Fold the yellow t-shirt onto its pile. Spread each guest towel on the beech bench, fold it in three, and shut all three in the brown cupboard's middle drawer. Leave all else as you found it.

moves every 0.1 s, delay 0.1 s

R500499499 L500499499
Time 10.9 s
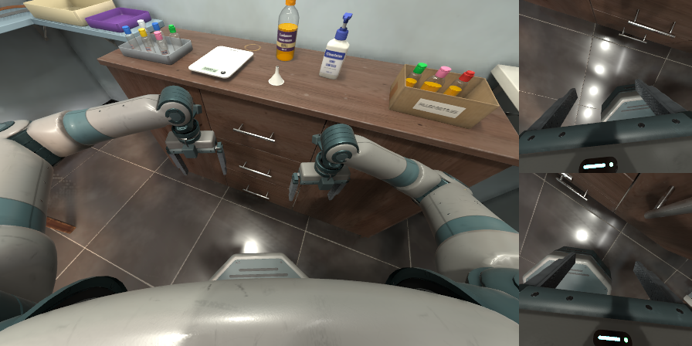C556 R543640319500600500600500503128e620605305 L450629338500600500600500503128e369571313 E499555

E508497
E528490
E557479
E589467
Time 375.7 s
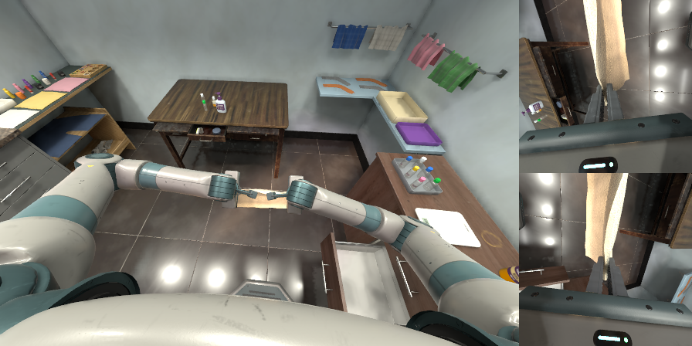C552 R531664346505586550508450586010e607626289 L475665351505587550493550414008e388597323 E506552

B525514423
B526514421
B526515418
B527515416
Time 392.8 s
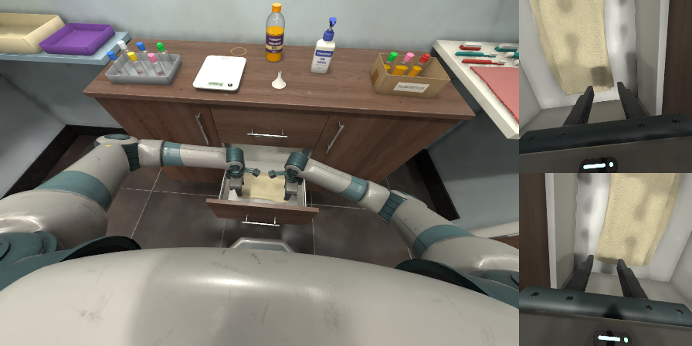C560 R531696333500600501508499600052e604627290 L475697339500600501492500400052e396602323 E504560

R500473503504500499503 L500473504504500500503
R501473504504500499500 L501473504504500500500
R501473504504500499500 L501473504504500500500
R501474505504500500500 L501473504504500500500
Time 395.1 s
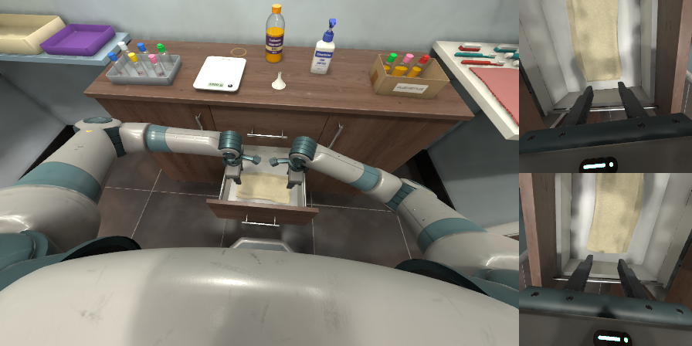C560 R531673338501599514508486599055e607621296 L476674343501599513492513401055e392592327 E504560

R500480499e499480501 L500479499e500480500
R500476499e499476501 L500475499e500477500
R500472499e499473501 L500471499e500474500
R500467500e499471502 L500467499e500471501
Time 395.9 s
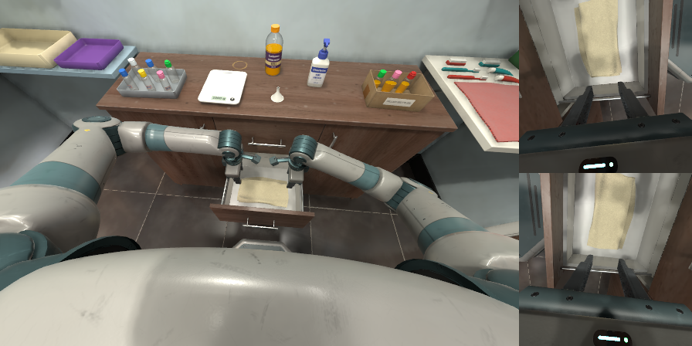C560 R531672338501599514508486599055e607620296 L476672343501599513492513401055e392590327 E504560

R500470499e499471500 L500471499e500471500
R500470499e499471500 L500471499e500471500
R500470499e500471500 L500470499e500471500
R500470499e500471501 L500469499e500471500
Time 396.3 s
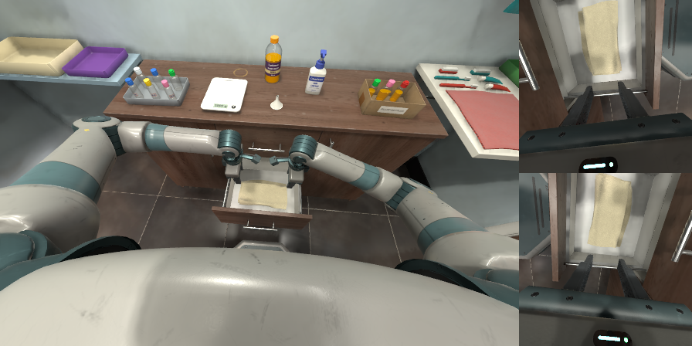C560 R531671338501599514508486599055e607620296 L475672343501599513492513401055e392590327 E504560

R500471499e500471501 L500470499e500472500
R501472499e500472501 L500471499e501472500
R501473499e499473500 L500473499e501473500
R500473499e499473500 L500473499e501473500
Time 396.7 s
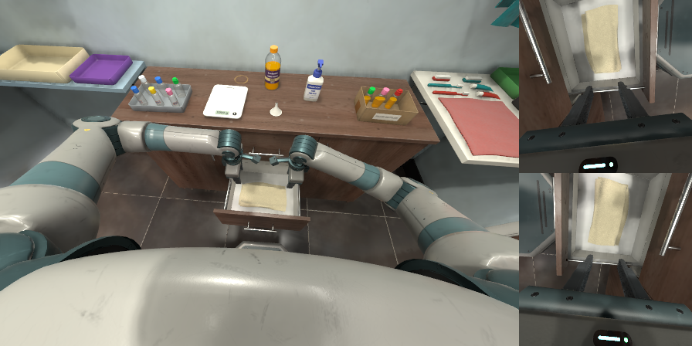C560 R531671338501599514508486599055e607621296 L475672343501599513492513401055e392591327 E504560

R500472500e499472500 L500472500e501473500
R500470500e499471501 L500470500e501471500
R500470499e499471501 L500470500e501471500
R500471499e499471501 L500471499e501471500
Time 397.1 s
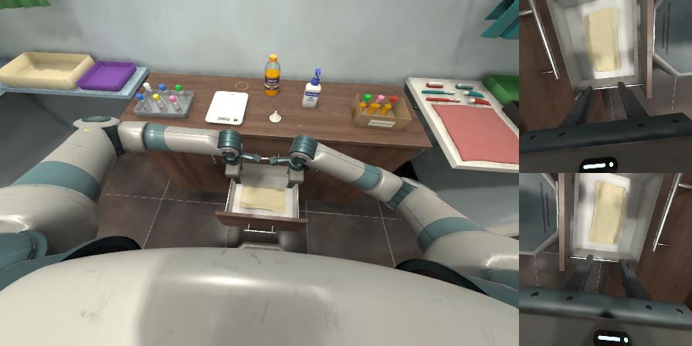C560 R531671338501599514508486599055e607620296 L475672343501599513492513401055e392590327 E504560

R500470499e499471501 L500470499e500471500
R500470499e499471501 L500470499e501471500
R500470499e499471501 L500470499e501471500
R500471499e499471501 L500471499e501472500
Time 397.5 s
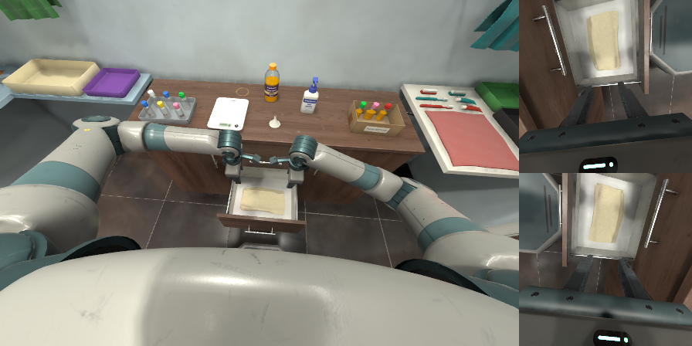C560 R531671338501599514508486599055e607620296 L475672343501599513492513401055e392590327 E504560

R500470499e499471501 L500470499e501472500
R500471499e499471501 L500471499e501472500
R500472499e499471500 L500472499e501472500
R500471499e499471500 L500471499e501471500
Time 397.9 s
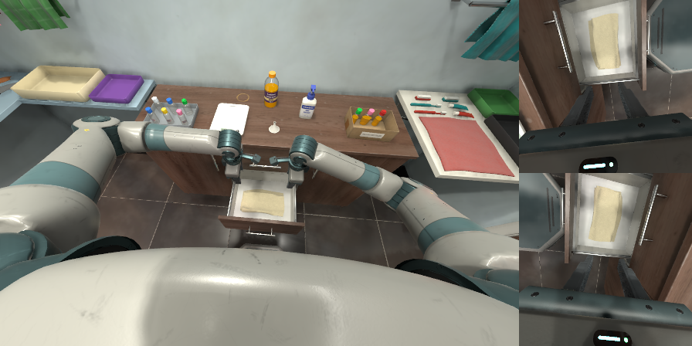C560 R531671338501599514508486599055e607621296 L475672343501599513492513401055e392591327 E504560

R500470499e499471501 L500470499e501471500
R500469500e499471501 L500469499e501471501
R500470500e499471501 L500470499e501471501
R500470499e499471501 L500470499e501471500
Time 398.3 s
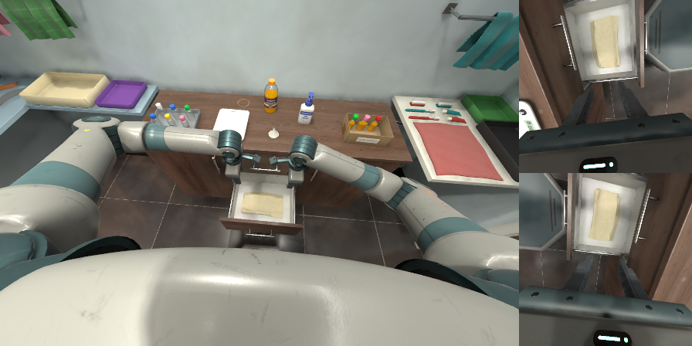C560 R531671338501599514508486599055e607621296 L475672343501599513492513401055e392592327 E504560

R500471499e499471501 L500471499e501472500
R500471499e499471501 L500471499e501472500
R500471499e499471501 L500471499e501472500
R500471499e499471501 L500471499e501471500
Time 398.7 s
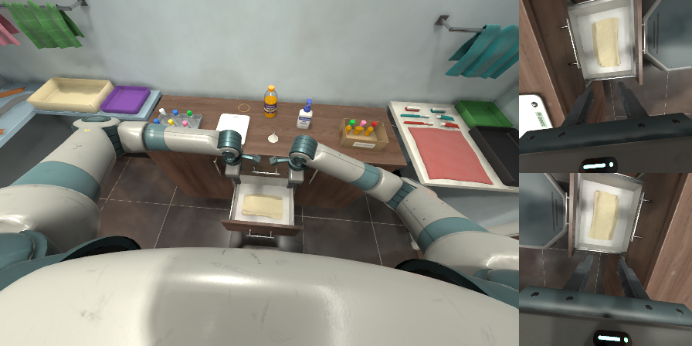C560 R531671338501599514508486599055e607621296 L475672343501599513492513401055e392592327 E504560

R500471499e499471500 L500471499e501471500
R500470499e499470501 L500470499e501470500
R500470499e499470501 L500470499e501470500
R500471499e500471500 L500471499e501471500
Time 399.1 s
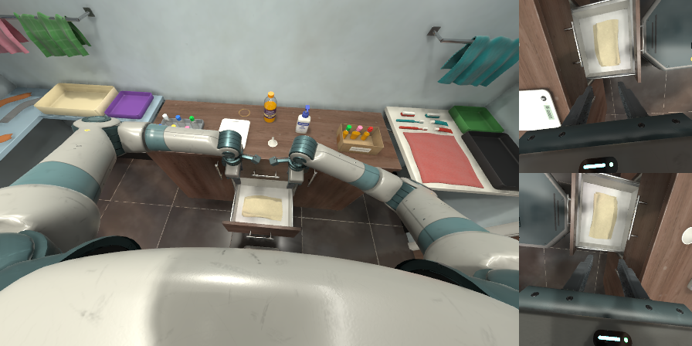C560 R531672338501599514508486599055e607620296 L475672343501599513492513401055e392590327 E504560

R501474499e500472499 L500474499e501473500
R501479499e499475499 L501478499e501477499
R501483499e499480499 L501483499e501482500
R500488499e499486500 L500488499e501487500
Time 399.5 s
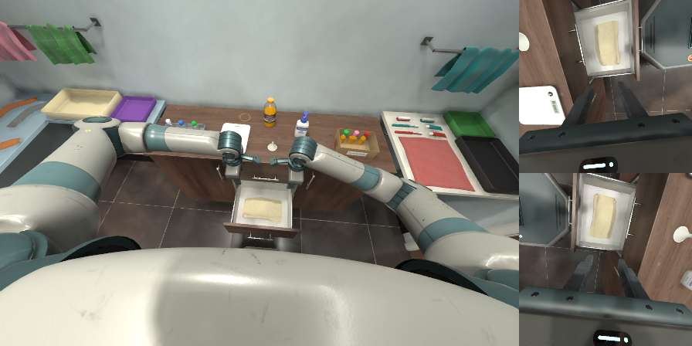C560 R531673338501599514508486599055e607620295 L476673343501599513492513401055e392591327 E504560

R500492499 L500492499
hold
hold
hold
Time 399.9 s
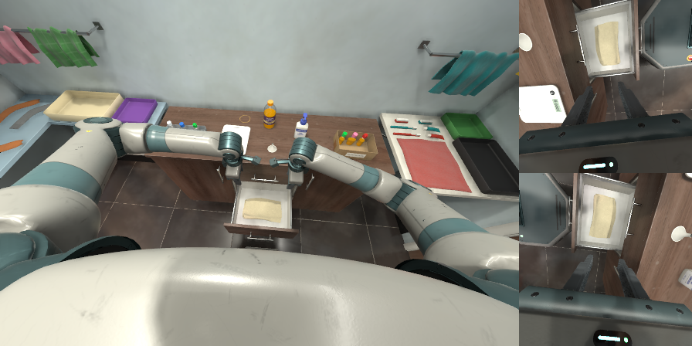C560 R531673338501599514508486599055e608620295 L476674343501599513492513401055e392591327 E504560

hold
R500498499
B500500501
B499499506
B497498512
B495497519
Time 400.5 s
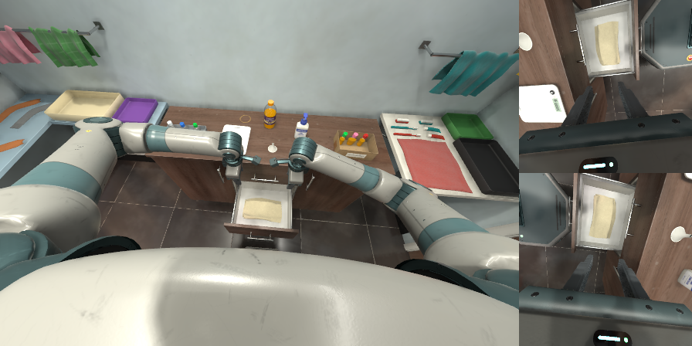C561 R531673338501599514508486599055e607620295 L476674343501599513492513401055e392591326 E504560

B493496525
B492495531
B491494536
B489493541
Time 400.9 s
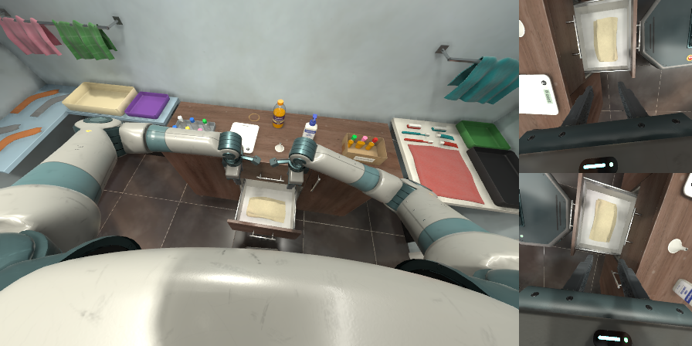C560 R531673337501599514508486599055e608620295 L476674343501599513492513401055e392591327 E504560

B488492547
B487492552
B486491557
B484490561
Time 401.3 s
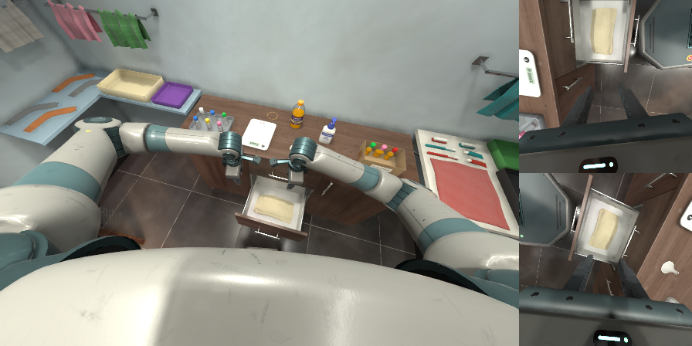C560 R531673338501599514508486599055e606620297 L475674343501599513492513401055e390591323 E504560

B483489565
B482488569
B482487573
B481487576
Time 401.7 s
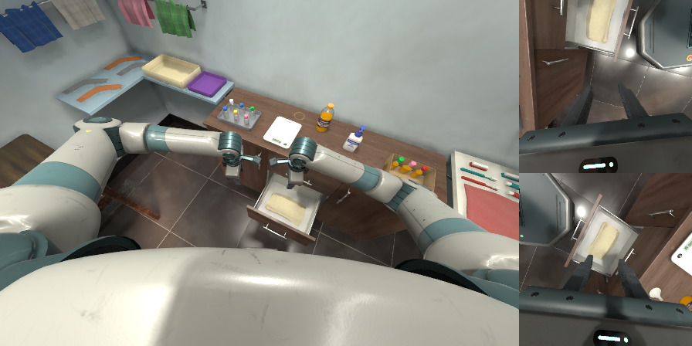C560 R532673338501599514508486599055e606620297 L476674343501599513492513401055e390591323 E504560

B480487579
B480486581
B480485583
B479485585
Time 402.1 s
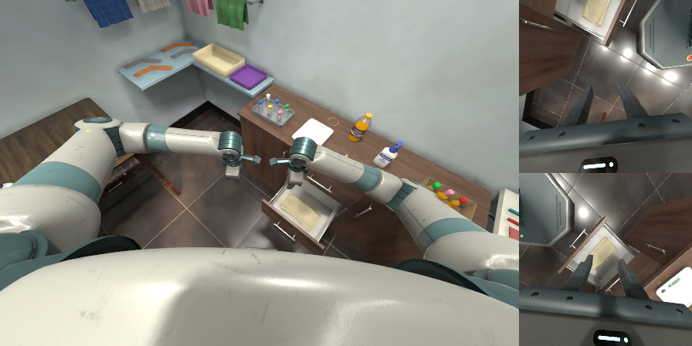C560 R532673338501599514508486599055e606620297 L476674343501599513492513401055e390591322 E504560

B478485586
B478485587
L500499499 B478485587
B479485587
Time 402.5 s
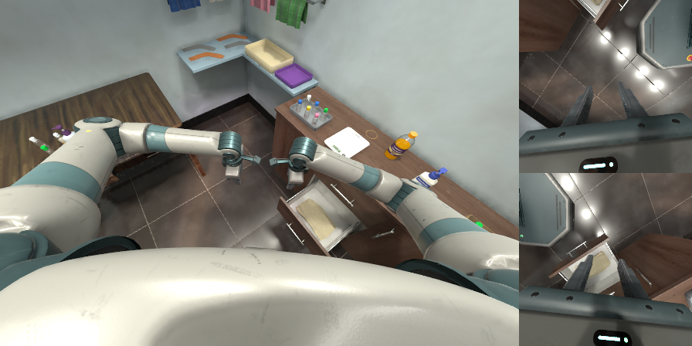C560 R532673338501599514508486599055e608620295 L476674343501599513492513401055e392591327 E504560

B479485586
B479485585
B479486584
B480486582
